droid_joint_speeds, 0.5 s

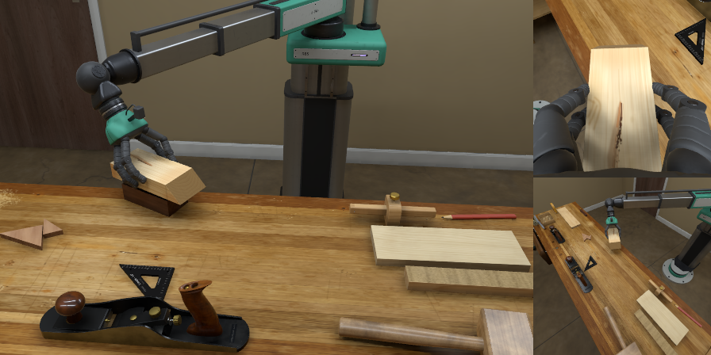R joints 34 223 255 38 -93 -4, 920 -400 85, 30 55 -78, 87 -49 0, 82, tips 18 -51 147, 18 47 147, -18 47 147, -18 -51 146. Torso joints 828. Camera 1891 -58 685, -85 -7 -53, -8 100 0

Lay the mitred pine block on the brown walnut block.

[0.02, 0.009, 0.009, 0.00, -0.06, -0.07, 0.47, 0.000, 0.000, 0.000, 0.000, 0.000, 0.000, 0.000, 0.000, 0.000, 0.000, 0.000, 0.000, 0.000]
